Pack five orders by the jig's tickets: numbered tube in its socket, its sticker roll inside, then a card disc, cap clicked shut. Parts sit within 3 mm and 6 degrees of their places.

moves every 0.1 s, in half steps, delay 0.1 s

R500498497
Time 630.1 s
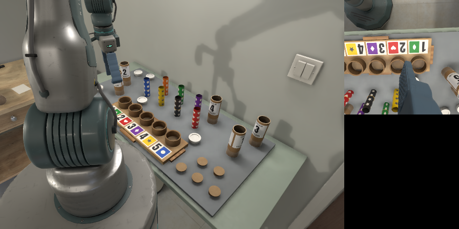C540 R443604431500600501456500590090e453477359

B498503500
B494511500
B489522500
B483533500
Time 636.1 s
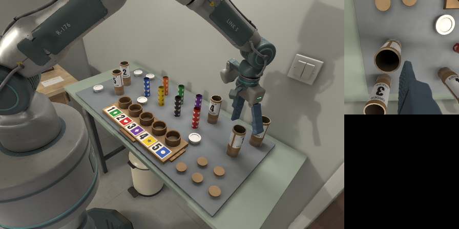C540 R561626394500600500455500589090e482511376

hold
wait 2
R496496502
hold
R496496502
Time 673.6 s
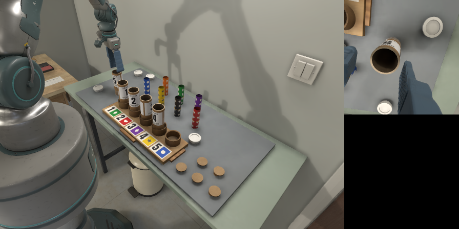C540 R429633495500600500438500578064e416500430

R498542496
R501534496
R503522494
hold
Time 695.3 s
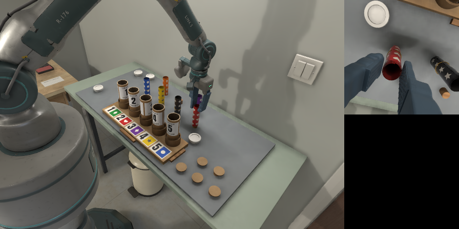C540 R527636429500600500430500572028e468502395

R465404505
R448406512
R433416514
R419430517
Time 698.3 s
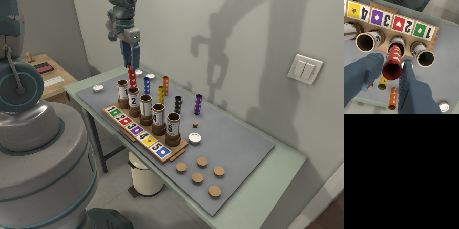C540 R459604445500600500431499572028e421474387

R500564497
R499570499499500499500
R497572497
R497568497498500496500
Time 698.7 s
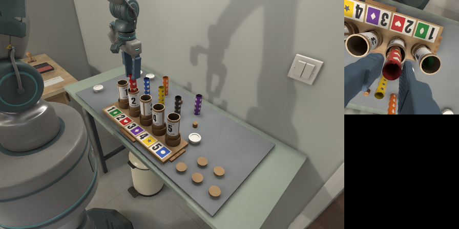C540 R459619445499600499430500572028e427479396

R497552497
R497534497
R498514496
R500502497500500500500
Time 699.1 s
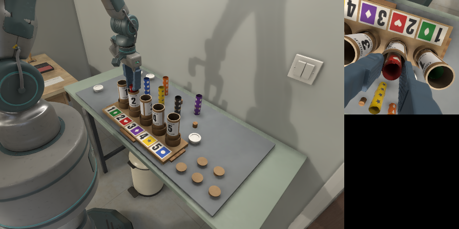C540 R459627445501600499431501572028e430483402

hold
hold
R500498497500500500517
hold
hold
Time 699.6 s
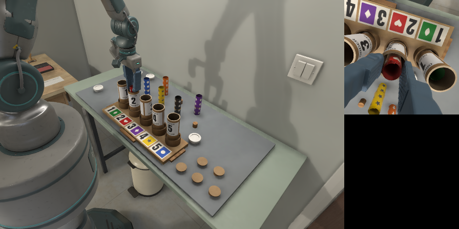C540 R459628445501600498431502572028e430483402

hold
hold
hold
R501486499
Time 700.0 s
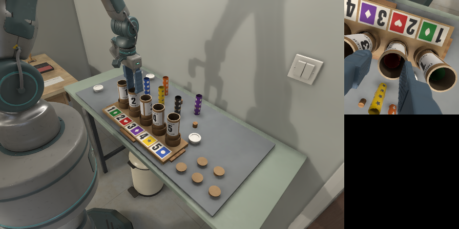C540 R459628445501600498431502572045e430483402

R503464500
R514452502
R533458503
R557476504
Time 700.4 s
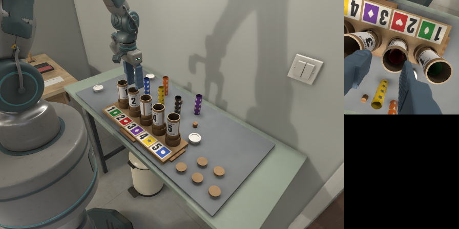C540 R463620446501600499431502572045e429480398

R580496509
R592512510
R598518509501500499500
R597518508
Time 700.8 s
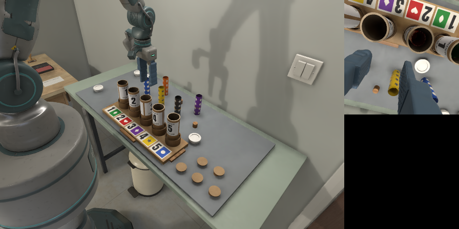C540 R479621448500600498431501572045e439486401

R598518509501500499500
R598518509
R598520509
R598520509501500499500
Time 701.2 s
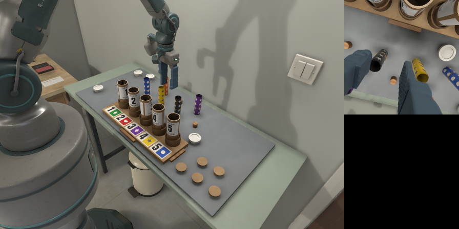C540 R500625450500600499431501572045e452495405

R599520511
R595520509
R588522508501500499500
R574520506
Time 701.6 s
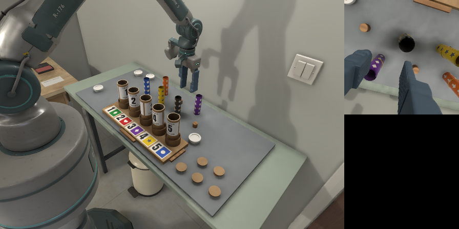C540 R524631453500600499431500572045e465507407

R551518504
R528510502501500499500
R510502501
hold
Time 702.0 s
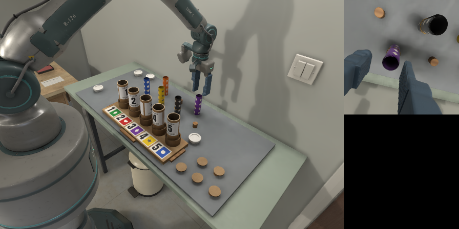C540 R531634453500600500431500572045e469513408

R497498497
hold
R499508499
R497526500
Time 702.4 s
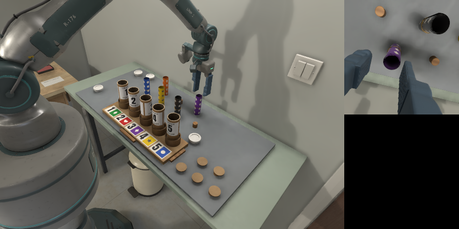C540 R531634453500600500431500572045e469513408

R499538499
R501536496
R501522496
R498510496
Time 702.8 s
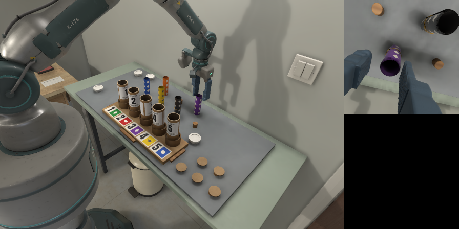C540 R532642453500600500431500572045e472517409

hold
hold
hold
R500496497500500500481
hold
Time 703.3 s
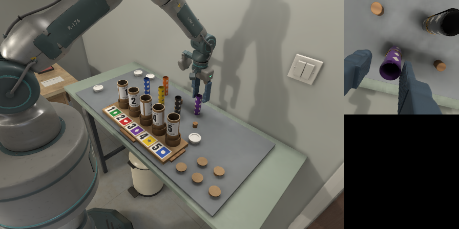C540 R532643453500600500431500572045e472518409

hold
hold
hold
hold
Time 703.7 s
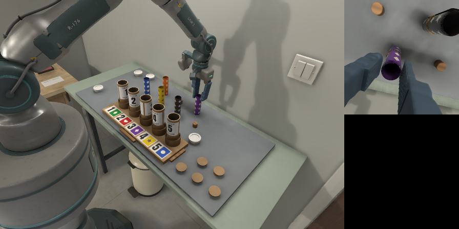C540 R532643453500600500431500572029e472518409

hold
R499498499500500500497
hold
hold
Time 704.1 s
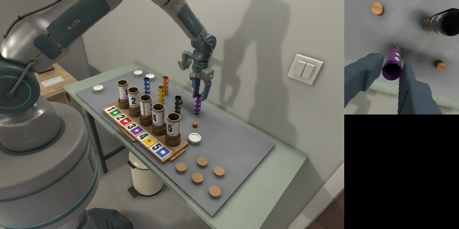C540 R532643453500600500431500572028e472518409

R497496497
hold
R499490499
R499484499
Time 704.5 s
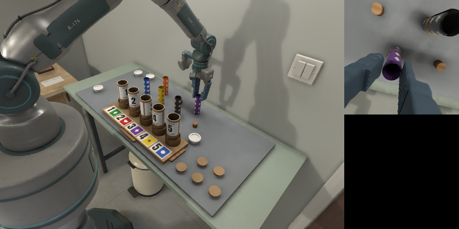C540 R532642453500600500431500572028e472517409

R497468497
R494448495
R486422492
R473406488
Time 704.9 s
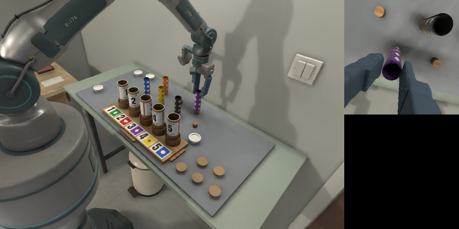C540 R530632453500600500431500572028e468511407

R455404480
R438410472
R424424467
R412440465
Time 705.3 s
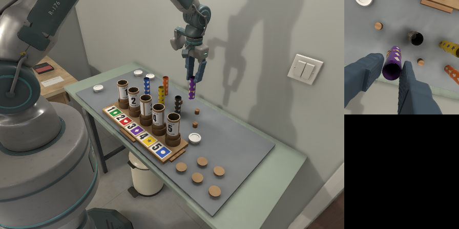C540 R518613448501600500431500572028e455494400

R407454462
R401462460
R398470457
R398474457
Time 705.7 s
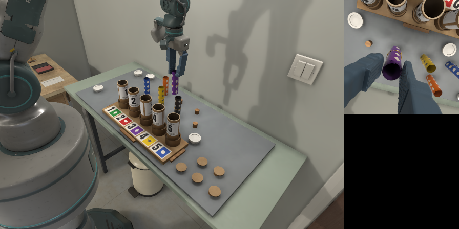C540 R498605440501600500431500572028e440482391

R400478458
R404482459
R418488465
R440498474
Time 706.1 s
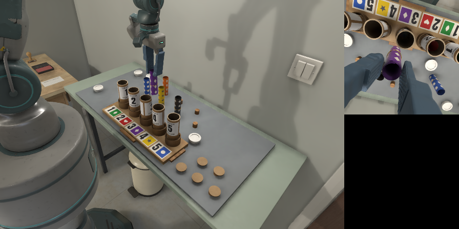C540 R476601431501600500431500572028e426474382

R465504484
R486502492
hold
hold
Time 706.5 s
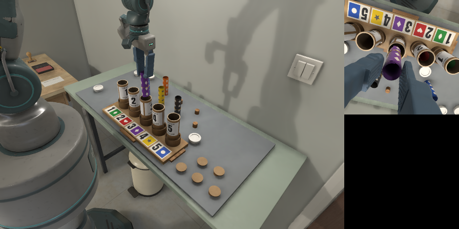C540 R474602430500600500431500572028e424473381

R497520500501500501500
R499544501503500503500
R499564501
R500570500499500499500
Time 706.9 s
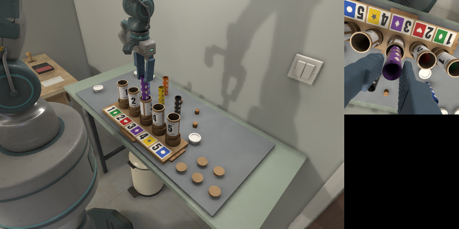C540 R474611431499600501431498572028e429476385

R499572499498500496500
R496566499498500496500
R496552499
R499534499499500499500
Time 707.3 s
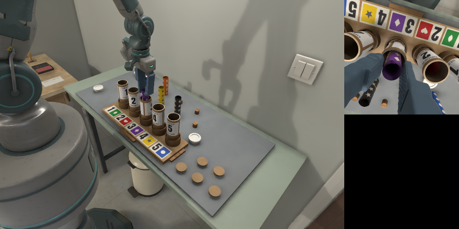C540 R473625431500600499431501572028e436481394

R500516497
hold
hold
hold
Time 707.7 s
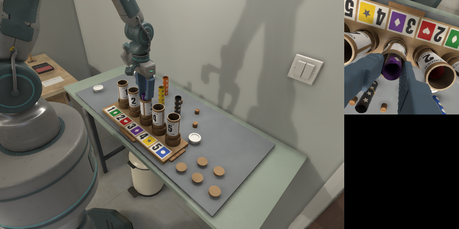C540 R473628431501600498431502572028e438482395

R499498499501500499517
hold
hold
hold
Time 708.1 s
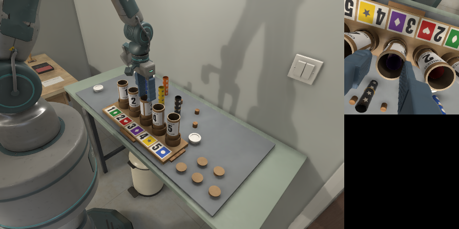C540 R473628431501600499431502572045e437482395

R500494497
R500476503
R500458511
R504462523
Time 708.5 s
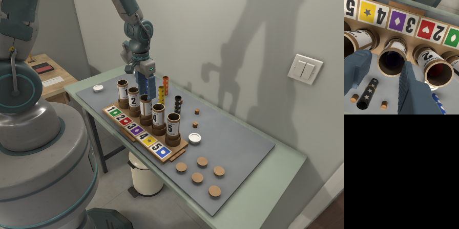C540 R473623432501600499431502572045e435480393

R513482536
R523508560
R530526580501500501500
R533536588
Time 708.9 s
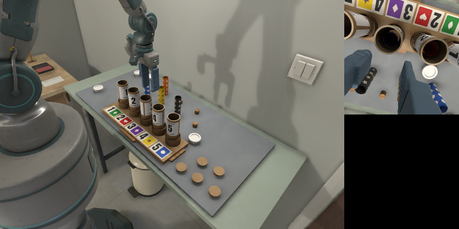C540 R478624445501600499431501572045e438485400

R531536589
R530534585501498501500
R530530580
R525524561503500500500
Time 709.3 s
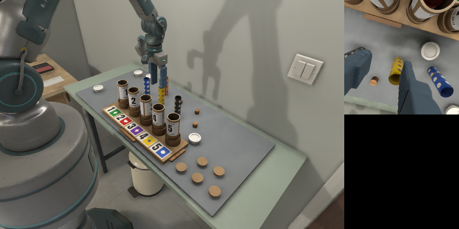C540 R486633465499600499430501572045e445497414

R516516542
R506506520
hold
hold
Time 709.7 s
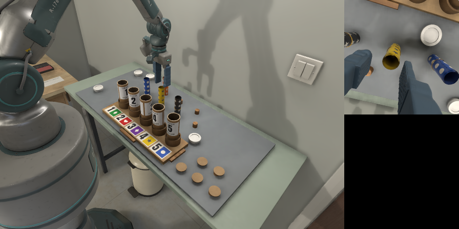C540 R487634470500600499431500572045e447501417

hold
R500516497
R500534497
R503540494
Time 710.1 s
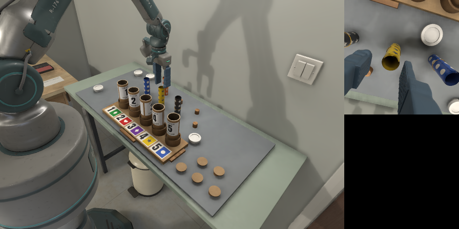C540 R487638469500600500431500572045e448503419

R503530494
R501516493
hold
hold
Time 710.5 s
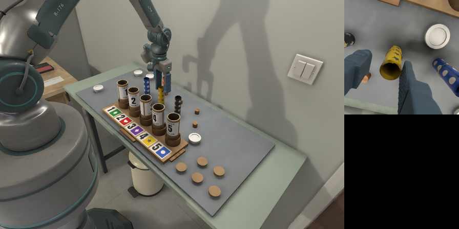C540 R488643469500600500431500572045e450505420

hold
R499496499500500500481
hold
hold
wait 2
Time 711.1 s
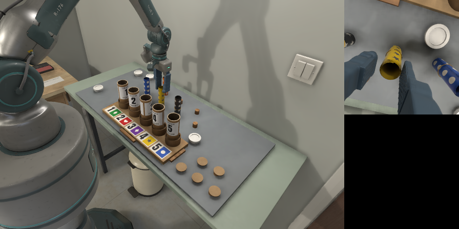C540 R488643469500600500431500572031e450505420

hold
hold
R500498497500500500497
hold
hold
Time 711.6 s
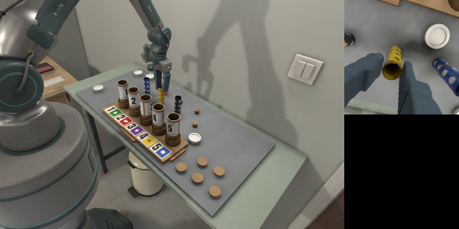C540 R488643469500600500431500572028e450506420

hold
R498496496
R498494496
R500488497
R500478497
R498460496
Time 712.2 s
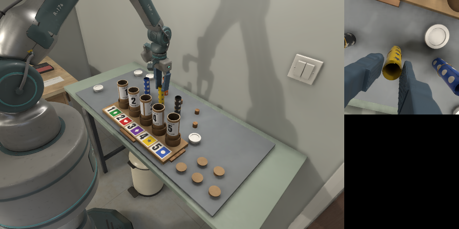C540 R488641469500600500431500572028e449504419

R498442490
R499422480
R499410466
R498410452
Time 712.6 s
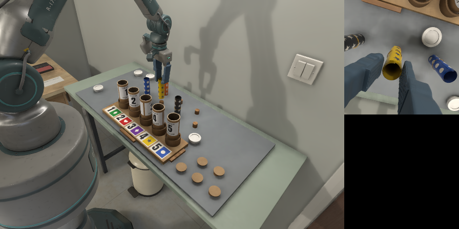C540 R488626465500600500431500572028e445495411

R498416438
R500428426500500500500
R501438416
R500450409
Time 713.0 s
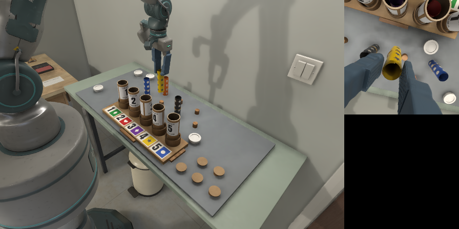C540 R488609448500600501431500572028e438483397

R500458404
R499466401
R499470401
R498478405
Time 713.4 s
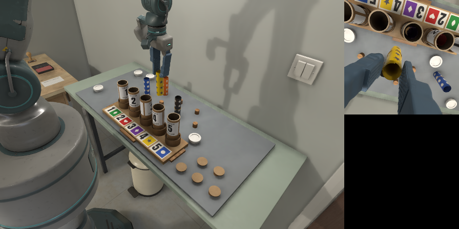C540 R488603430500600501431500572028e432476383

R500486415
R499498436
R500506459
R499506480
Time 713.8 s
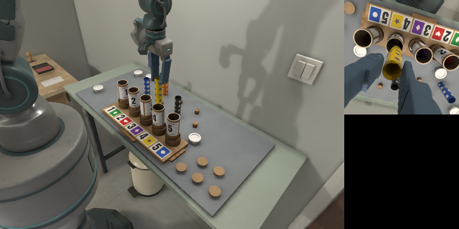C540 R488602416500600501431500572028e429474377

hold
R497498497
hold
R499502499
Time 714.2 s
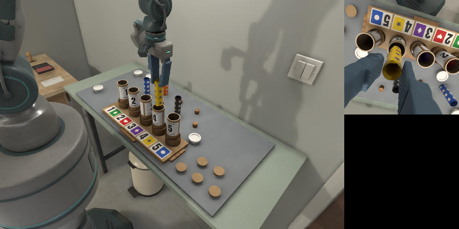C540 R488602415500600500431500572028e429474376

R499520499501500501500
R496542499
R496562499
R497572500499500499500
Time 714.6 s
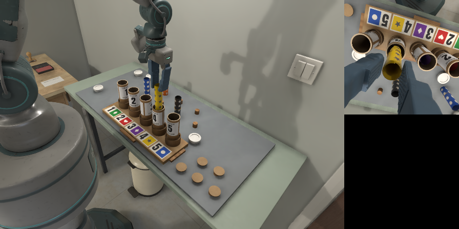C540 R488611415499600500431499572028e434476380

R497574500497500497500
R497568500
R497550497499500499500
R497532497499500499500
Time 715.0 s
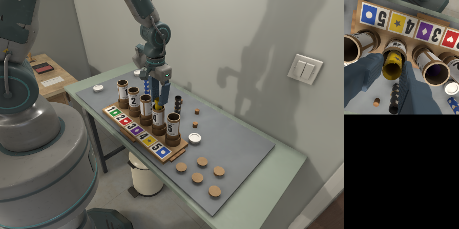C540 R488625416500600498431501572028e444482387

R497516497
R499504499
hold
hold
R499498499500500500517
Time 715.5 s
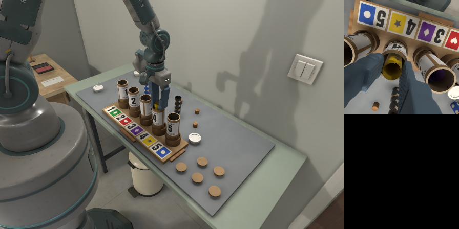C540 R488628416501600498431502572028e445483388

hold
hold
hold
hold
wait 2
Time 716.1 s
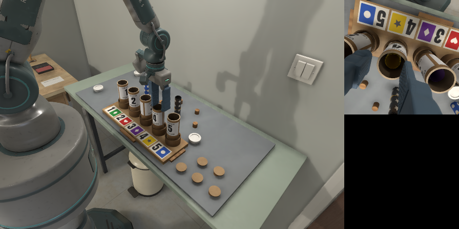C540 R488628416501600498431502572045e445483388

hold
R496486502
R493464507
R491450522
